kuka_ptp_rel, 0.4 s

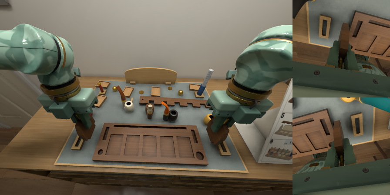R joints 126 55 -98 133 -104 111 -139, 377 -208 118, -14 0 -99, -1 -100 0, 12. L joints 139 51 -112 132 145 -98 105, 376 198 117, -14 1 -99, 0 -100 -1, 12. Torso joints 182. Base. Camera 219 3 413, 68 2 -73, 3 -100 0

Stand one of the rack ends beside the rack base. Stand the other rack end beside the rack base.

R: PTP_REL {A1 -3.76, A2 -7.45, A3 0.75, A4 -2.46, A5 -0.95, A6 -3.45, A7 6.35}
R: GRIP(0.0)
L: PTP_REL {A1 -3.76, A2 -7.58, A3 0.96, A4 -2.77, A5 -3.70, A6 4.75, A7 2.18}
L: GRIP(0.0)
